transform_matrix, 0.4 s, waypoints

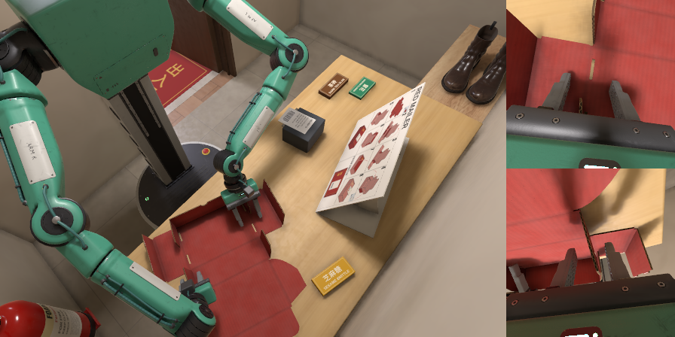R 608 -271 50, -65 23 -73, -33 -94 0, 40. L 583 -14 24, 53 -18 -83, -33 -95 0, 56. Base. Camera 918 -221 994, -41 30 -86, 69 72 -8
right matrix: 0.684 -0.335 -0.648 0.608 -0.244 -0.942 0.229 -0.271 -0.688 0.001 -0.726 0.050; gripper: 0.040
left matrix: 0.785 -0.326 0.526 0.583 -0.273 -0.945 -0.178 -0.014 0.555 -0.004 -0.832 0.024; gripper: 0.056
base: 0.000 0.000 0.000

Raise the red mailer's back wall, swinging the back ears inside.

right matrix: 0.690 -0.326 -0.646 0.609 -0.243 -0.945 0.217 -0.269 -0.681 0.008 -0.732 0.047; gripper: 0.010
left matrix: 0.780 -0.324 0.535 0.582 -0.270 -0.946 -0.181 -0.014 0.565 -0.004 -0.825 0.021
